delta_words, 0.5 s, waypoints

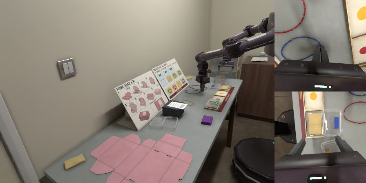R 727 496 1461, -20 95 -24, -82 -3 57, 93. L 491 569 1345, 0 100 0, 46 0 -89, 3. Base. Camera 605, -4 36 93, 99 11 0

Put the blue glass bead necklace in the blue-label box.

R right 8 up 5 away 101 tipnear 7 ccw 6 tipleft 9 open 8 L right 1 up 128 away 9 tipaway 4 cw 3 tipright 3 close 3 B500500500
